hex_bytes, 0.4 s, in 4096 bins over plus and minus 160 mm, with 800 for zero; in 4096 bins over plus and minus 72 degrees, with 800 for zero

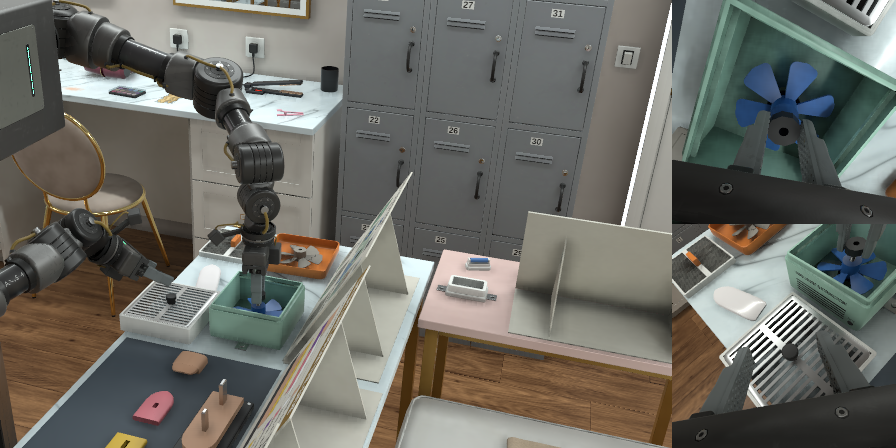R -323 800 1385, 59 64 49, 63 0 -77, 60. L -122 842 1391, 0 100 -1, 6 1 100, 28. Camera 917, 2 44 90, 100 -5 0

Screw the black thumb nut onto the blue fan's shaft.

8008008008008008007418007FE87A800800800FFF
